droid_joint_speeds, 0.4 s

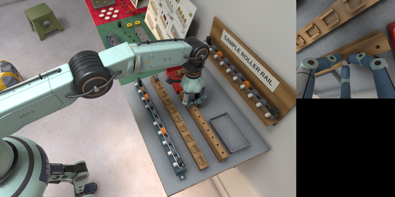R joints -3 68 30 -10 75 -23, 688 -9 61, 0 -16 -99, 88 47 -8, 17, tips 0 -18 146, 14 7 145, -14 8 146. Torso joints 272. Base. Camera 363 -402 778, 19 55 -81, 92 -39 -5

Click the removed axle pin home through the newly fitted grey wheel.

[0.00, 0.01, -0.01, 0.00, 0.00, 0.00, 0.92, 0.000, 0.015, 0.000, -0.010, -0.005, 0.000, 0.011, -0.006, -0.001, 0.000, 0.000, 0.000, 0.000]
